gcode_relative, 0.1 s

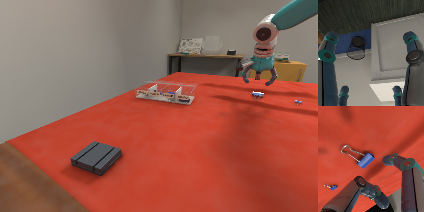R 332 -789 808, 10 -46 -88, 18 -86 47, 64, tips 0 23 84, 35 0 123, 0 100 105, -35 0 123. L 475 286 904, 36 4 -93, -73 63 -26, 126, tips 0 73 123, 73 0 123, 0 -73 123, -73 0 123. Base. Head -43 22. Camera 146 -63 952, 68 -63 -37, -68 -73 0

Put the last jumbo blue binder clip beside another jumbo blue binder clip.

T1 G91 G1 X-2.3 Y-2.8 Z-6.3 A0.0 B0.0 C0.0 S64.0
